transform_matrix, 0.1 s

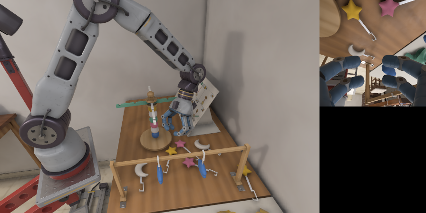R 706 -137 934, -45 -14 -88, 26 -96 2, 32, tips 19 -25 131, 18 22 131, -18 23 131, -18 -22 131. Base. Camera 457 -575 1382, 35 77 -53, 89 -45 -8
matrix: 0.854 0.262 -0.450 0.706 0.222 -0.965 -0.142 -0.137 -0.471 0.022 -0.882 0.934; gripper: 0.032; thumb: 0.019 -0.025 0.131; index: 0.018 0.022 0.131; middle: -0.018 0.023 0.131; ring: -0.018 -0.022 0.131
base: 0.000 0.000 0.000

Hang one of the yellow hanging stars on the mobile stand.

matrix: 0.777 0.366 -0.511 0.685 0.314 -0.931 -0.188 -0.157 -0.545 -0.015 -0.839 0.891; gripper: 0.029; thumb: 0.019 -0.023 0.131
